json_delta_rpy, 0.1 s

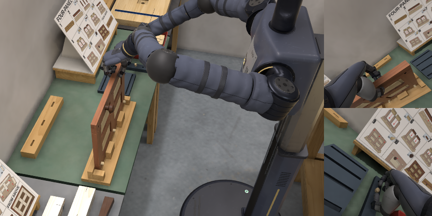R 628 -451 841, 8 -1 -100, 99 -8 8, 12, tips 18 28 106, 18 66 107, 6 44 74, -10 40 66, -22 39 60. L 584 -69 1102, 0 0 -100, -100 9 0, 20, tips 15 -27 124, 23 -62 126, 6 -63 125, -10 -40 66, -21 -39 59. Camera 353 1106 2125, 3 -71 -71, -99 -9 5

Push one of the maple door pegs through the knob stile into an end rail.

{"left": {"grip": 0.12, "thumb": {"thumb_x": 0.0, "thumb_y": -1.0, "thumb_z": 0.2}, "index": {"index_x": 0.0, "index_y": 1.8, "index_z": 0.1}, "middle": {"middle_x": 0.0, "middle_y": 1.7, "middle_z": 0.0}}}
